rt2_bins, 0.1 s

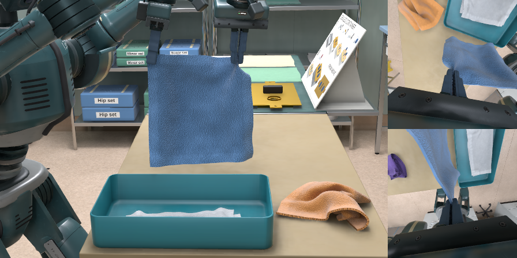R 318 100 322, -18 -8 -98, 43 -90 0, 3. L 481 185 317, -14 15 -98, -90 -44 6, 4. Base. Camera 912 -1008 576, -39 86 -32, 91 40 -3

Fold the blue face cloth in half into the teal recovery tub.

0 128 128 128 128 128 128 255 128 128 128 128 128 127 254 128 128 128
